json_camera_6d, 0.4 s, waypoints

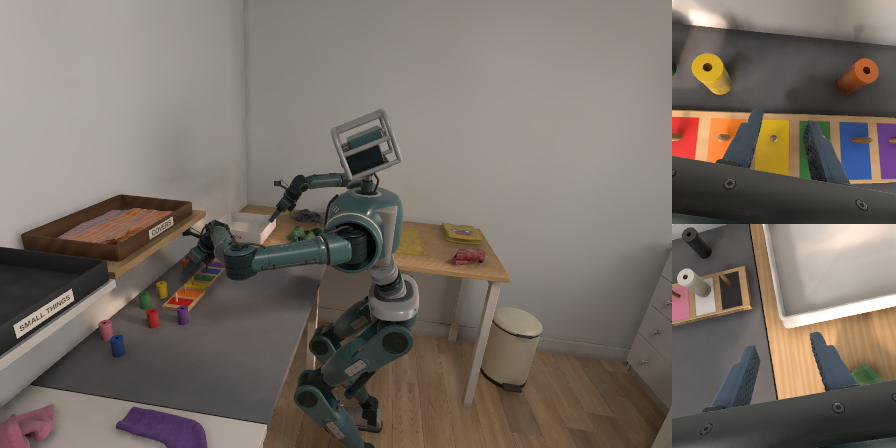R -283 -30 1710, -63 70 34, 13 -34 93, 52. L -521 162 1354, -60 67 44, 30 -32 90, 42. Base. Camera 732, 6 -93 -35
{"right": {"position": [-0.283, -0.030, 1.710], "rotation": [-0.766, -0.630, -0.123, 0.127, -0.337, 0.933], "gripper": 0.052}, "left": {"position": [-0.521, 0.162, 1.354], "rotation": [-0.742, -0.671, 0.014, 0.304, -0.317, 0.898], "gripper": 0.042}, "base": [0.000, 0.000, 0.000]}

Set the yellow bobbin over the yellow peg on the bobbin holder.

{"right": {"position": [-0.283, -0.030, 1.710], "rotation": [-0.766, -0.630, -0.123, 0.127, -0.338, 0.933], "gripper": 0.052}, "left": {"position": [-0.582, 0.201, 1.290], "rotation": [-0.761, -0.647, -0.039, 0.228, -0.324, 0.918], "gripper": 0.042}, "base": [0.000, 0.000, 0.000]}
